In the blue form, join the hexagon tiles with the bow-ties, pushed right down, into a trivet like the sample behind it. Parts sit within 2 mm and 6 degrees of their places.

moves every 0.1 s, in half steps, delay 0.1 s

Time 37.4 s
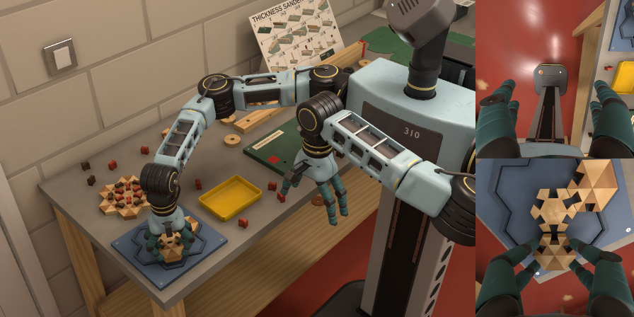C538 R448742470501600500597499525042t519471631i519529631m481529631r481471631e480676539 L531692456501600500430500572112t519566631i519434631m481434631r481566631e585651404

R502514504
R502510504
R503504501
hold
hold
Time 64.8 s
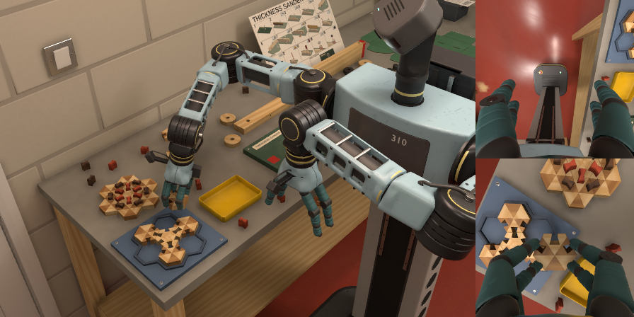C538 R451731503481598505523500597041t519471631i519529631m481526630r481474630e487670575 L522692449501600500430500572112t519566631i519434631m481434631r481566631e577650397

R547510387501508506500e442510402
R543522405500506504500i500492499r500503499e456506415
R536532430500504504500t500504499i500493499
R525534458499502503500
R515530481i500492498m500496499
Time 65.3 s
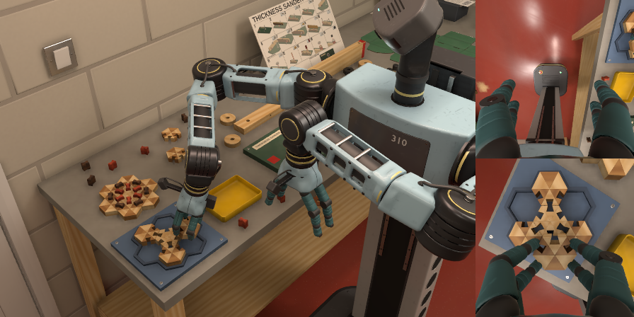C538 R459736481477597507528500596042t519471631i519529631m481528631r481472631e475673553 L523692449501600500430500572112t519566631i519434631m481434631r481566631e577650397

R506520495t499505499i500491498m500495499r500506499
Rm500494499
hold
Rt500505499
hold
hold
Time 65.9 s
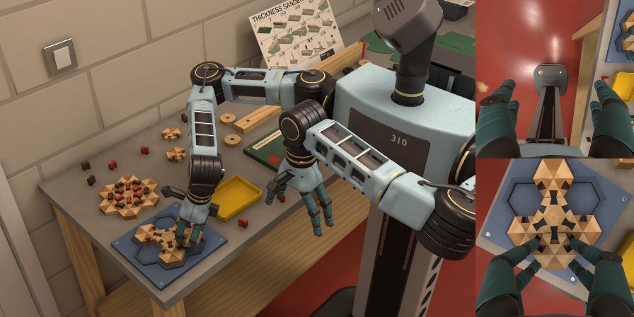C538 R460739480477597506528500596041t519471631i519529631m481529631r481471631e474674552 L523692449501600500430500572112t519566631i519434631m481434631r481566631e577650397

R508500498502500504500
R512502496502500508500
R512504496
R508504498
R504508500501500502500
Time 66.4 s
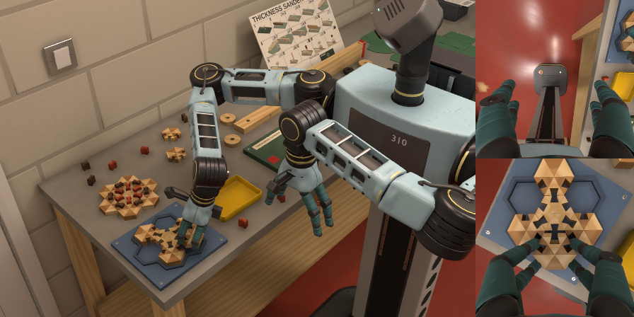C538 R461740480474596507528500596041t519471631i519529631m481529631r481471631e474674551 L523692449501600500430500572112t519566631i519434631m481434631r481566631e577650397

R503510501
R500512500
R498512501
R500512500
R503508501
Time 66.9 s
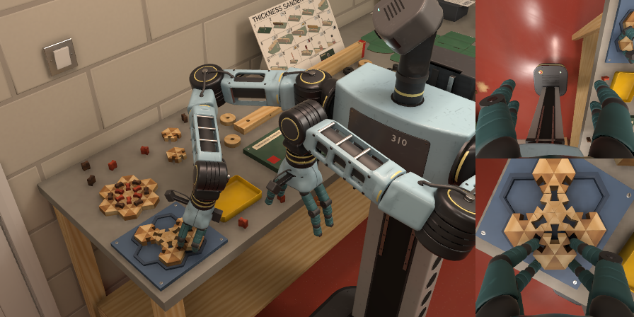C538 R461743480474596508528500596041t519471631i519529631m481529631r481471631e474675551 L522692449501600500430500572112t519566631i519434631m481434631r481566631e577650397

R503504501
hold
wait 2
Rt500504500i500494499m500495499r500506499
Rt500501500i500498500m500498500r500502500
Rt500499500i500501500m500501500r500499500
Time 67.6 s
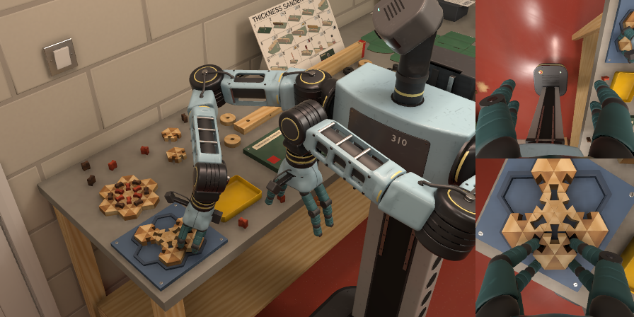C538 R460743480473596508528500596041t519471631i519529631m481529631r481471631e474675551 L523692449501600500430500572112t519566631i519434631m481434631r481566631e577650397

Rt500497500i500503500m500503500r500497500
Rt500495500i500505500m500505500r500495500
Rt500494500i500507500m500507500r500493500
Ri500506500m500505500r500495500
hold
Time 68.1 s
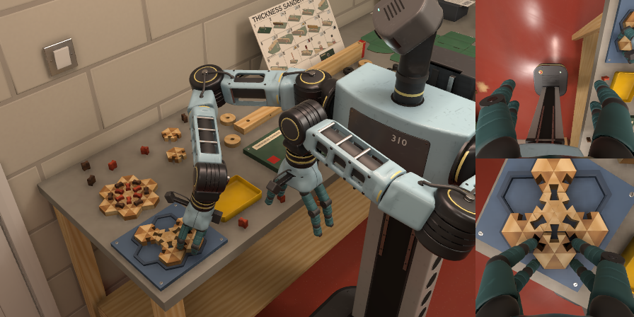C538 R461743480473596508528500596053t519465631i519535631m481534631r481465631e474675551 L523692449501600500430500572112t519566631i519434631m481434631r481566631e577650397

Ri500501500r500499500
hold
Ri500499500
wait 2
R503482501
R502464504
R497446524499504498500
R492442549500508496500
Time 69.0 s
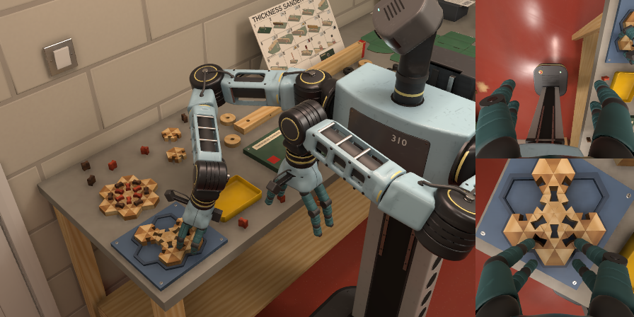C538 R461741480473596508528500596056t519464631i519536631m481536631r481464631e474675551 L522692449501600500430500572112t519566631i519434631m481434631r481566631e577650397

R485452584499512494500
R481468607498516492500
R479484624497518490500
R477494629497518490500
R475498630497518490500
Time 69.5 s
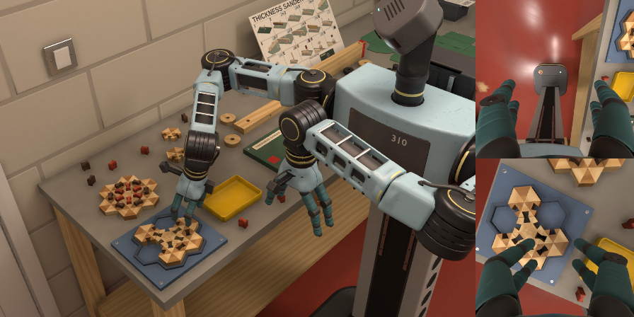C538 R457732498479597508536500593056t519464631i519536631m481536631r481464631e482671568 L523692449501600500430500572112t519566631i519434631m481434631r481566631e577650397

R477500629497520490500
R477500629497520490500
R477500629495520491500e577494561
R475500630495520491500e574498552
R476500627495518491500e566502540
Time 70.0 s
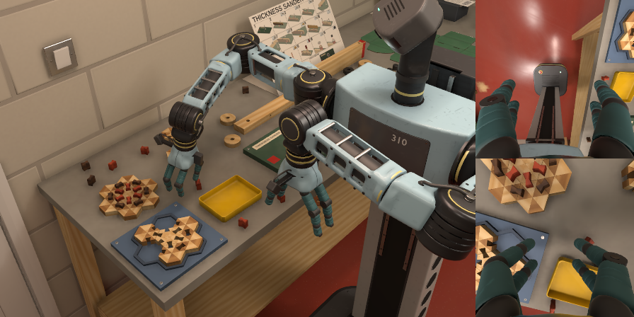C538 R452733526487599507549500587056t519464631i519536631m481536631r481464631e500668586 L523692449501600500430500572112t519566631i519434631m481434631r481566631e577650397

R477500629495518491500e556500529
R477500629495518491500e551498525
R477502629495520491500e541498519
R476504627496520493500e529500512
R479510619496518493500e520500508
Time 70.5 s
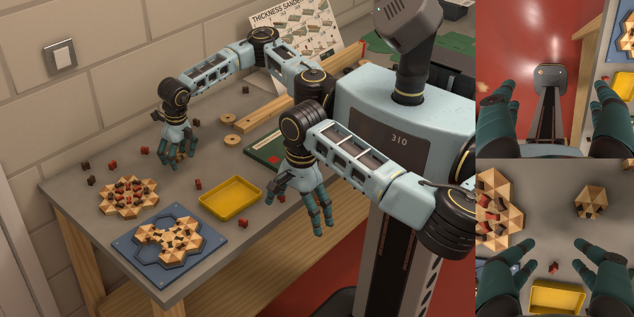C538 R446733554495600503560500580056t519464631i519536631m481536631r481464631e513668593 L523692449501600500430500572112t519566631i519434631m481434631r481566631e577650397

R482516609495516496500e512504505
R486526586496512497500
R489532562499510498500
R495530534
R498524514
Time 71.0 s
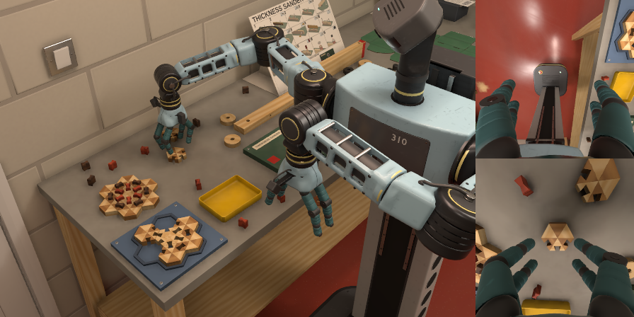C538 R442738576500600500569500572056t519464631i519536631m481536631r481464631e515669594 L523692449500600500430500572112t519566631i519434631m481434631r481566631e577650397

R502514504
hold
hold
hold
R504518498
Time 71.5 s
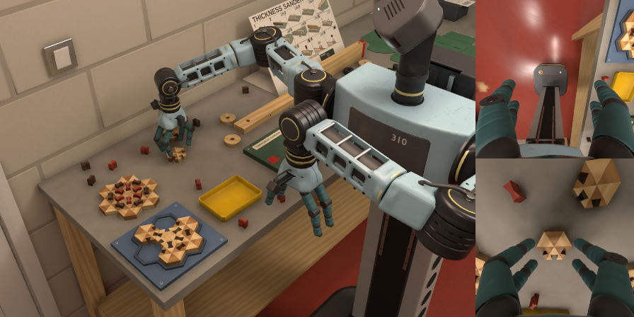C538 R442741577500600500570500572056t519464631i519536631m481536631r481464631e515669594 L523692449501600500430500572112t519566631i519434631m481434631r481566631e577650397

R504536498
R502542499
R503532501498500501500
R503516501
hold
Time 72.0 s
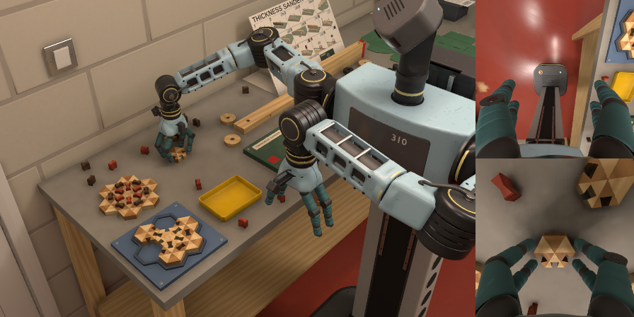C538 R442747577500600500570500572056t519464631i519536631m481536631r481464631e513669594 L522692449501600500430500572112t519566631i519434631m481434631r481566631e577650397

hold
hold
Rt500505500i500495500m500495500r500505500
hold
Rt500505500i500495500m500495500r500505500
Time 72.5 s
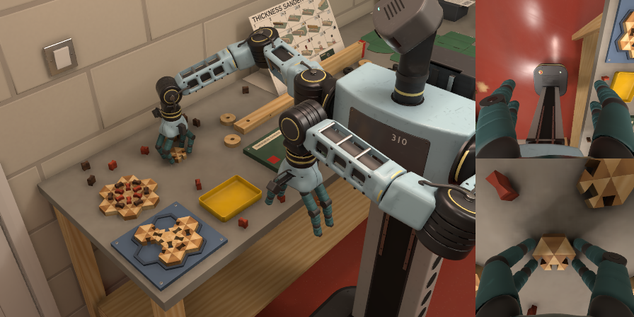C538 R442748577500600500570500572052t519466631i519534631m481534631r481466631e513669594 L523692449501600500430500572112t519566631i519434631m481434631r481566631e577650397

Rt500505500i500495500m500495500r500505500
Rt500502500
Rt500506499i500491498m500491498r500509498
R503496501t500506499i500490498m500490498r500510498
R503480501
R502460499500498500500e506500503
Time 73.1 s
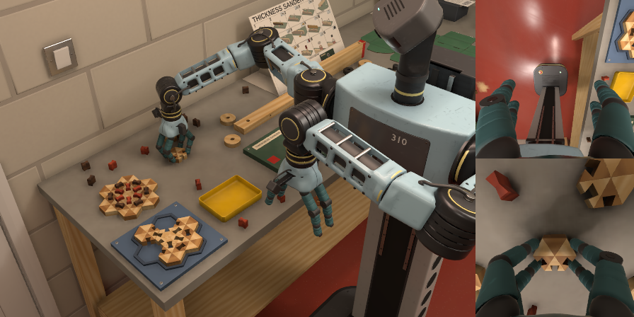C538 R442748577500600500570500572042t519471631i519529631m481529631r481471631e513669594 L523692449501600500430500572112t519566631i519434631m481434631r481566631e577650397

R502436490500494500500e509502504
R500424475499490498500
R500430448498478496500
R495448421497468495500
R494468402496458493500
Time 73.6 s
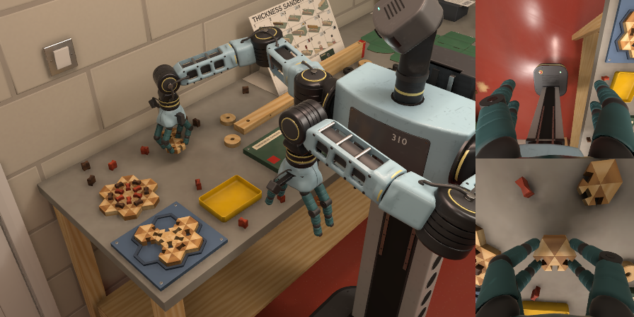C538 R442736574500600499566501575042t519471631i519529631m481529631r481471631e515669594 L523692449501600500430500572112t519566631i519434631m481434631r481566631e577650397

R493482395496456493500
R495492395496456493500
R494496397497456495500
R494496397497456495500
R496496396496456493500
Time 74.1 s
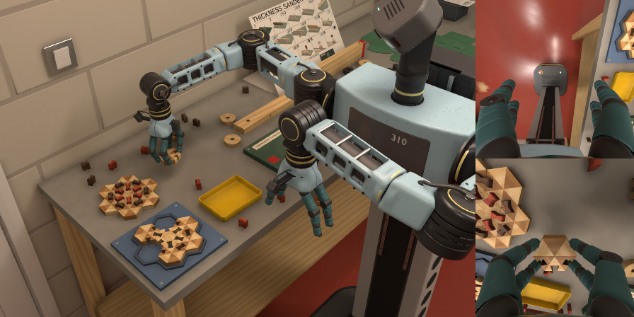C538 R440732552506600498539499592042t519471631i519529631m481529631r481471631e504669589 L522692449501600500430500572112t519566631i519434631m481434631r481566631e577650397

R495496395496456493500
R495498395496456493500
R493498395497456495500
R496498396499456494500
R496496396499454494500
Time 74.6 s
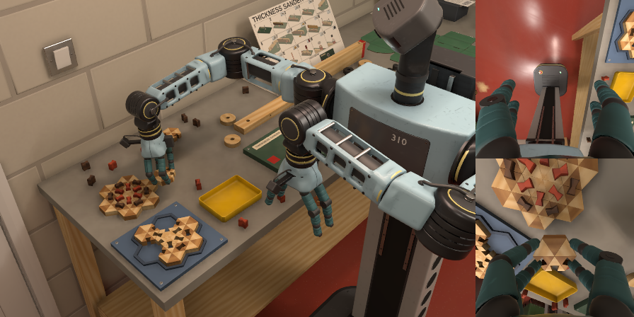C538 R437732527512599500503500600042t519471631i519529631m481529631r481471631e488670575 L522692449501600500430500572112t519566631i519434631m481434631r481566631e577650397

R496496396499454494500
R493496395500456496500
R495498395502456495500e448502410
R495498395502456495500e454498402
R495496395502456495500
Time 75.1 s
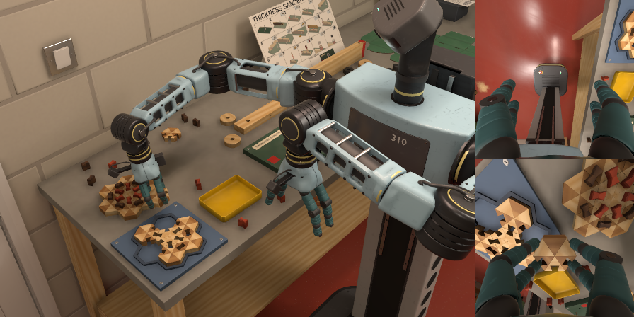C538 R436732507516599504473500596042t519471631i519529631m481529631r481471631e478671561 L522692449501600500430500572112t519566631i519434631m481434631r481566631e577650397

R495498395503456496500
R496502396503456496500
R497508403503458496500
R497516411503462496500
R497524429502470499500
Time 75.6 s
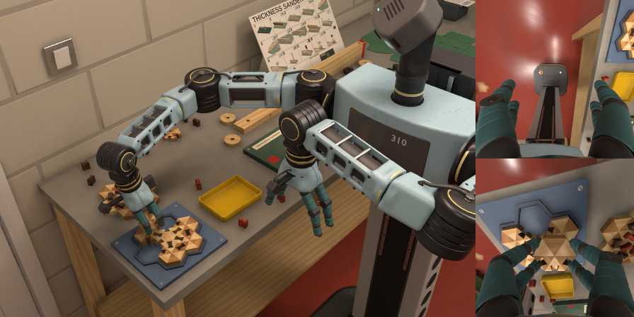C538 R434732482518597513440500580042t519471631i519529631m481529631r481471631e471672533 L522692449501600500430500572112t519566631i519434631m481434631r481566631e577650397

R500532448502478499500
R500532470500488500500
R502526487
R501514497
R503506501
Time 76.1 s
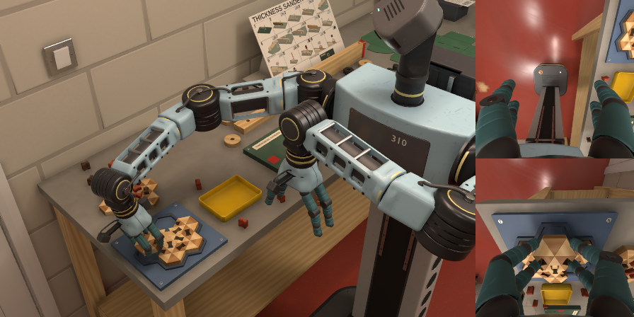C538 R433738474518597517431500572042t519471631i519529631m481529631r481471631e471674524 L523692449501600500430500572112t519566631i519434631m481434631r481566631e577650397

hold
hold
hold
R499498498502500499500
R498498496504500495500
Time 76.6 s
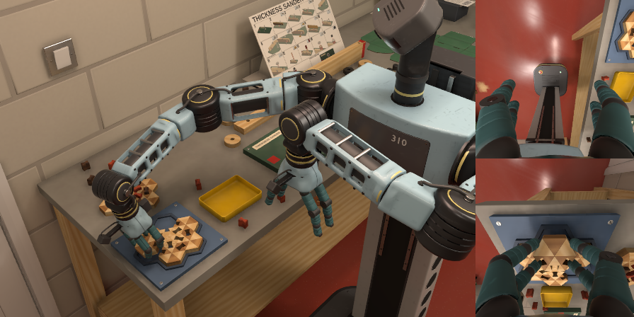C538 R433739474518597517431500572042t519471631i519529631m481529631r481471631e471675524 L523692449501600500430500572112t519566631i519434631m481434631r481566631e577650397

R500500496
R501502497
R503506501
R504510503500500500500
R505512502
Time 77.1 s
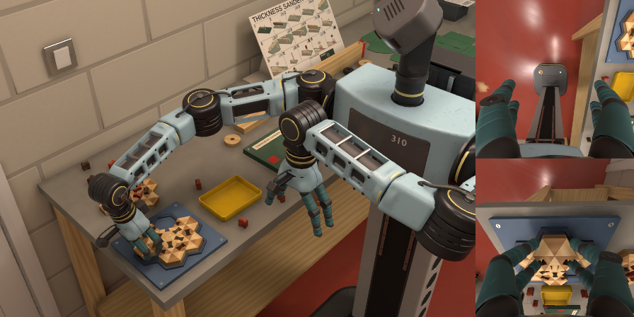C538 R432740473520596518431501572042t519471631i519529631m481529631r481471631e471675521 L523692449501600500430500572112t519566631i519434631m481434631r481566631e577650397

R505512502
R504510500
R504508500
R503504501
hold
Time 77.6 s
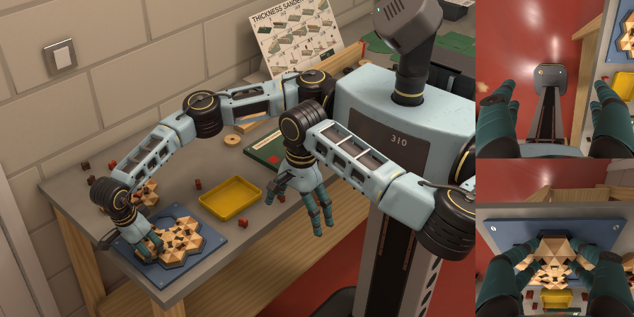C538 R433743473520596518431501572041t519471631i519529631m481529631r481471631e472677520 L523692449501600500430500572112t519566631i519434631m481434631r481566631e577650397

R503500501
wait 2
Rt500503499i500496499m500496499r500505499
Rt500499500i500501500m500501500r500499500
Rt500498500i500502500m500502500r500498500
Rt500496500i500504500m500504500r500496500
Rt500494500i500506500m500506500r500494500
Rm500507500r500494500
Rm500507500r500496500
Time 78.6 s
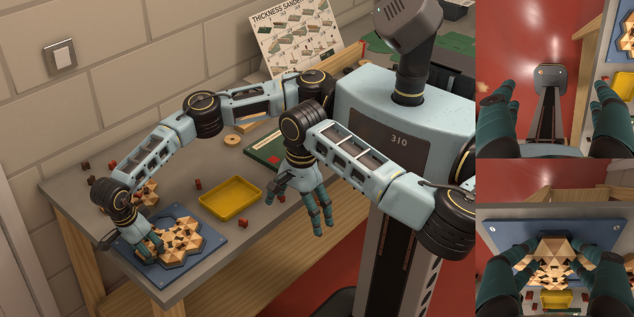C538 R433743473520596518431501572050t519467631i519533631m481532631r481467631e472677520 L523692449501600500430500572112t519566631i519434631m481434631r481566631e577650397

Rr500499500
Rt499500500
Rm500501500
Rm500499500
Rm500498500
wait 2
R503480501
R505460504500502500500
